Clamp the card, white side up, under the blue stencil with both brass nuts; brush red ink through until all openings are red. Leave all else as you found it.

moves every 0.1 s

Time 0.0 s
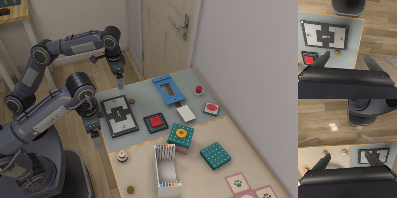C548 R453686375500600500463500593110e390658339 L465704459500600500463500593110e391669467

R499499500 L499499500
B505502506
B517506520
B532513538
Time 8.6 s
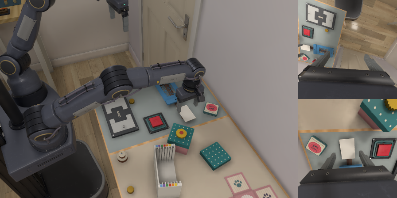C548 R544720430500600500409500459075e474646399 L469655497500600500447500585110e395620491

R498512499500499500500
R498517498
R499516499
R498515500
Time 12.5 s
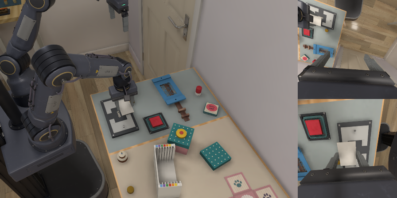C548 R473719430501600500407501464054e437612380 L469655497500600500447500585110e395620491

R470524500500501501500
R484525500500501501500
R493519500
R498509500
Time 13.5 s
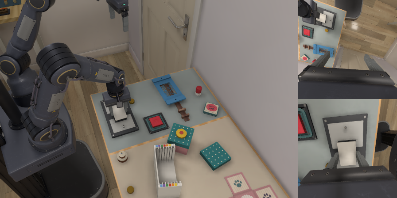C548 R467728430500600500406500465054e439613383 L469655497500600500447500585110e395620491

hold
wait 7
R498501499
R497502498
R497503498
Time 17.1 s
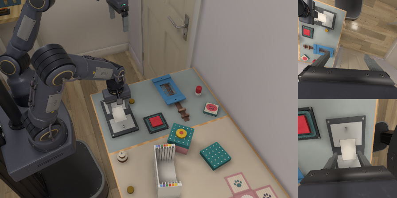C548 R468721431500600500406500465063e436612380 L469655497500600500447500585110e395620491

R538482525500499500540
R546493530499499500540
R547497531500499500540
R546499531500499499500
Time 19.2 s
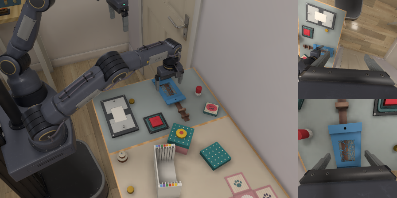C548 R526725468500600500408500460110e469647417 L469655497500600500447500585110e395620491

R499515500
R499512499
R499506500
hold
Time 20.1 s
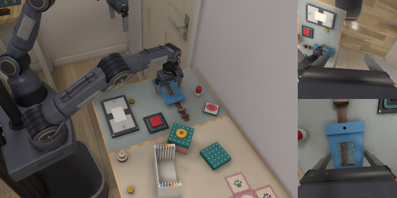C548 R526730468500600500408500461103e470648417 L469655497500600500447500585110e395620491

hold
R499499500500500500495
hold
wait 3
R499493499
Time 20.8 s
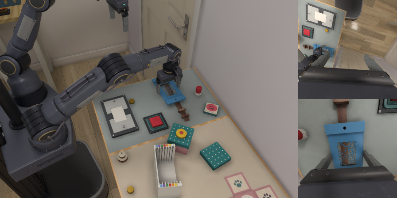C548 R526730468500600500408500461099e470649417 L469655497500600500447500585110e395620491

R499485499
R498471500
R495463498
R482464489500501500500
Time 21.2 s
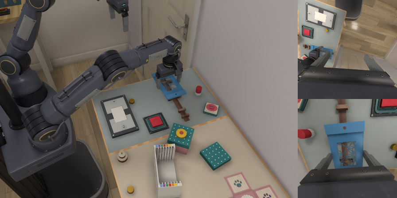C548 R525719467500600500408500461099e468645416 L469655497500600500447500585110e395620491

R466475478
R456485471500501500500
R453492470500501500500
R454497470
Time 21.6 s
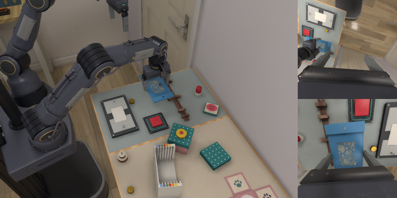C548 R508714456501600500407501462099e459628404 L469655497500600500447500585110e395620491

R453499470500501501500
R454499470
R453499470500501501500
R453499470
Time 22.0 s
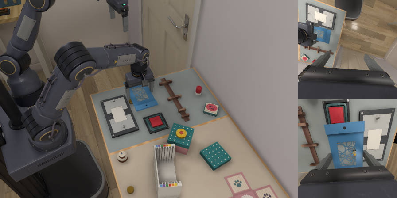C548 R489714444500600501407500463099e448618391 L469655497500600500447500585110e395620491

R452500470499501500500
R453503470499501500500
R455506471
R465516477500501501500
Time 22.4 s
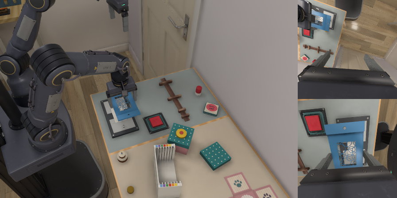C548 R471716432501600500407500464099e436612380 L469655497500600500447500585110e395620491

R476524485
R488525493
R496518498
R499508500
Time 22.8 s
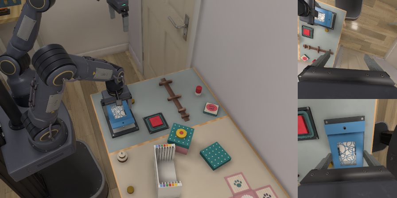C548 R467725430500600500406500465099e437612381 L469655497500600500447500584110e395621491

R499502500
hold
hold
R499501500
R499504500
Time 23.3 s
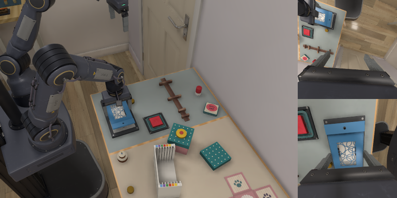C548 R466725430500600500406500465099e437612381 L469655497500600500447500585110e395620491

R499506500
R499506500
R499507500
R499507500
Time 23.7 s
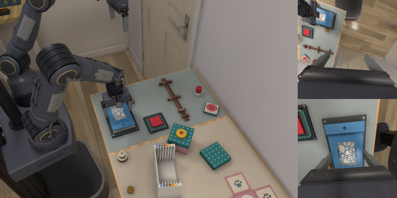C548 R466728430500600500406500465099e439613383 L469655497500600500447500585110e395620491

R500506500
R500505500
hold
hold
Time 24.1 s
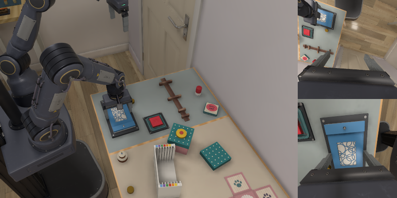C548 R467730430500600500406500465099e441614384 L469655497500600500447500585110e395620491

hold
hold
R499500500500501499511
hold
R498500500500500500500
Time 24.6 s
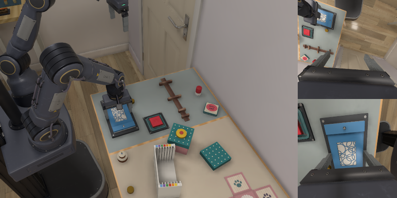C548 R467731430501600500406500466105e440614384 L469655497500600500447500585110e395620491

hold
hold
hold
R499493500
R499486500500499500500
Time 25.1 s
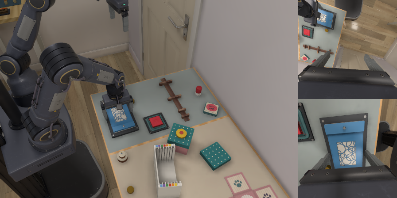C548 R466730430500600500406500465110e440613384 L469655497500600500447500585110e395620491

R499479500500494500500
R499478500500487500500
R500480501500483500500
R500483502500481500500
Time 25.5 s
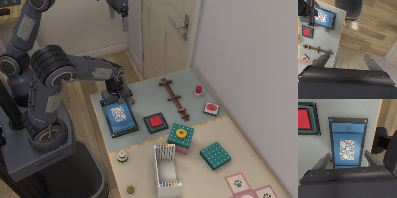C548 R467722430500600500413500452110e436612379 L469655497500600500447500585110e395620491

R502487504500481500500
R504490506500481500460
R505492509500480500460
R506494511500480499460
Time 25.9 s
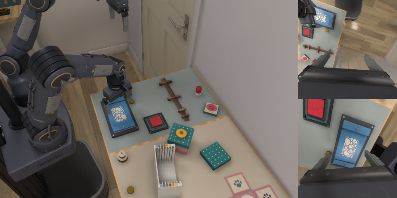C548 R468717432500600500429500430110e436612379 L469655497500600500447500585110e395620491

R507496512500480499500
R508497512500481500500
R508498513500481500500
R508498514500481500500
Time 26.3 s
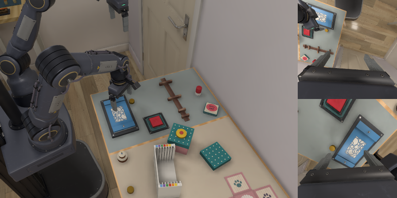C548 R472716438500600500451500413097e440613381 L469655497500600500447500585110e395620491

R508499515500481500460
R509499515500480500462
R509500514500480499500
R509501514500480499500
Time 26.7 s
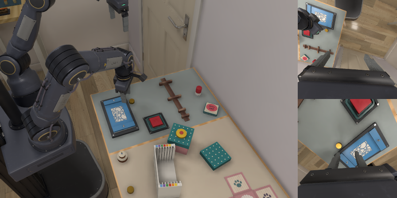C548 R476716443500600500478500403045e444616385 L469655497500600500447500585110e395620491

R508501513500481500500
R508502513500481500500
R507503511501481500500
R506505510501480500500
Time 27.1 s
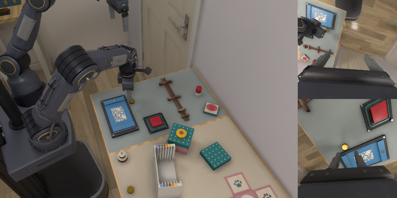C548 R480717449500600500505500400045e449619388 L469655497500600500447500585110e395620491

R503509506500480500500
R501513503500482499500
R499515501500487499500
R499514500500493500500
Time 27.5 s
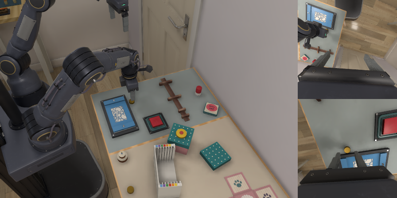C548 R481722450500600500529500404045e453622390 L469655497500600500447500585110e395620491

hold
R499503500
hold
hold
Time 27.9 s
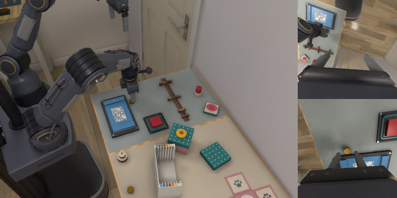C548 R481725451500600500531500405045e454623391 L469655497500600500447500585110e395620491

R499503500
R499508500
R499514500
R500517500
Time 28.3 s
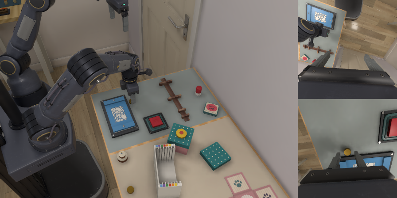C548 R481728451500600500531500405045e456624392 L469655497500600500447500585110e395620491

R500515500
R499511499
hold
hold
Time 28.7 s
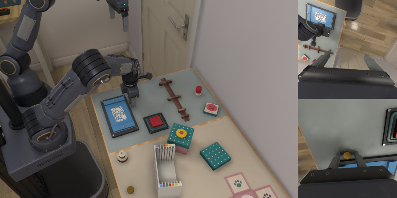C548 R481733450500600500531500405045e458626393 L469655497500600500447500585110e395620491

R499499500
R499500500500500500460
R499500500500500500460
R499499500500500500460
hold
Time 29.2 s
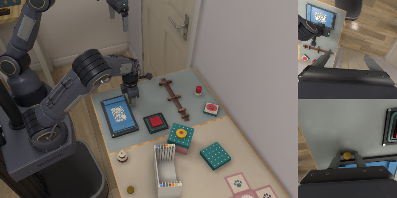C548 R481733450500600500531500405037e458626393 L469655497500600500447500585110e395620491

R499499500500500499463
hold
hold
hold
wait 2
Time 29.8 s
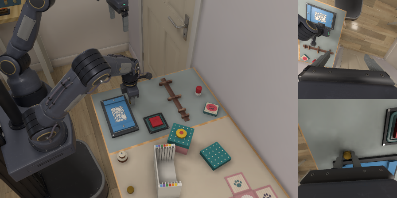C548 R481733450500600500531500405025e458625393 L469655497500600500447500585110e395620491

R499494500
R499487500500499500500
R499478500500494500500
R499473500500489500500
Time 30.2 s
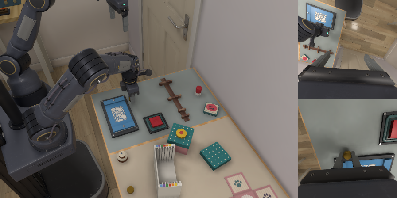C548 R481727450500600500536500407025e456624392 L469655497500600500447500585110e395620491

R497472500500485500500
R495475500500483500500
R490480499500482500500
R485486498500482500500
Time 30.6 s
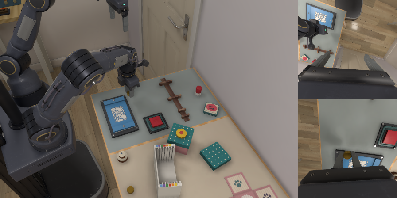C548 R478718450500600500557500418025e452621387 L469655497500600500447500585110e395620491

R480491498500482500500
R476495498500481500500
R474497498500481500500
R473499497500481501500
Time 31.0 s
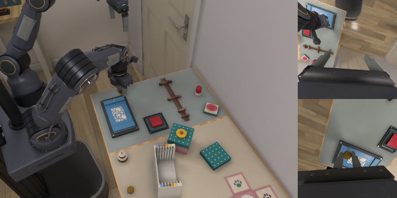C548 R469716450501600500577500436025e449619384 L469655497500600500447500585110e395620491

R473501498500481501500
R475504497500482500500
R481509498500482500500
R488513499500483500500
